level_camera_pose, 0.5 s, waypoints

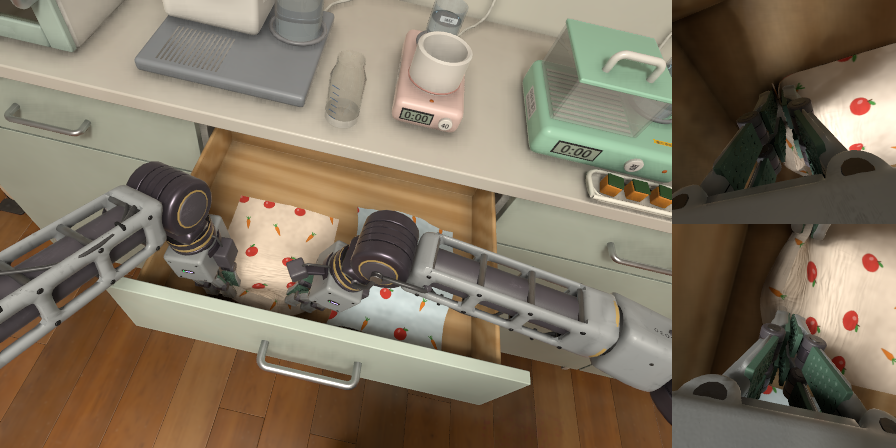R 27 644 267, -39 92 7, 19 0 98, 2. L -109 647 288, 17 99 -3, 20 -1 98, 9. Camera 1354, 11 83 54, 99 -13 0
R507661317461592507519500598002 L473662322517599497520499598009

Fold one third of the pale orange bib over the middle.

R507661316461592508519500598004 L472662322517598497520499598006
